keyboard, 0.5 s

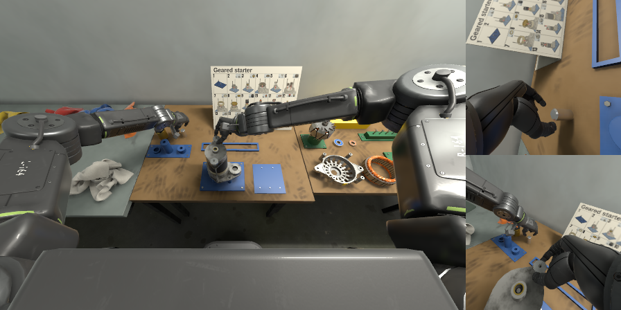R -55 424 353, -47 87 -15, -29 0 96, 10, tips 13 24 104, 13 57 106, 6 37 61, -8 34 55, -18 33 49. L -251 562 540, -29 93 23, -62 0 -79, 21, tips 13 -16 104, 13 -63 106, 5 -37 63, -8 -34 56, -18 -33 50. Base. Head 0 56. Camera 630, 0 83 56, 100 0 0

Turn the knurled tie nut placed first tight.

R> s1 e15 x10 thumb 3 12 -9 index 3 -10 -10 middle 0 0 -4 ring 0 0 -2 little 0 0 -3 L> x1
